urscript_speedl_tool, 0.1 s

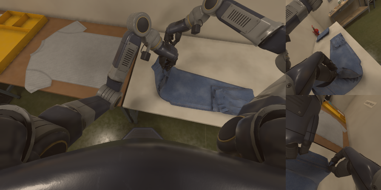R 146 425 482, 0 100 0, -91 0 42, 0, tips 16 37 125, 22 53 126, 9 52 127, -12 47 122, -28 49 109. L 115 427 332, 9 100 0, -99 9 8, 0, tips 15 -39 125, 21 -49 125, 6 -49 127, -13 -47 121, -27 -49 110. Base. Head 0 66. Camera 1458, 0 91 40, 100 0 0

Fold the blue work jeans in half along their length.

speedl(in_tool([0.002, 0.007, -0.001, 0.00, 0.00, 0.00]), a=5) # right
rq_move(255) # right
set_thumb([0.000, 0.000, 0.000]) # right
set_index([0.000, 0.000, 0.000]) # right
set_middle([0.000, 0.000, 0.000]) # right
set_ring([0.000, 0.000, 0.000]) # right
set_little([0.000, 0.000, 0.000]) # right
speedl(in_tool([0.000, 0.008, -0.001, 0.00, 0.00, 0.00]), a=5) # left
rq_move(255) # left
set_thumb([0.000, 0.000, 0.000]) # left
set_index([0.000, 0.000, 0.000]) # left
set_middle([0.000, 0.000, 0.000]) # left
set_ring([0.000, 0.000, 0.000]) # left
set_little([0.000, 0.000, 0.000]) # left
set_base([-0.001, -0.026, 0.00])
set_head([0.00, 0.00])
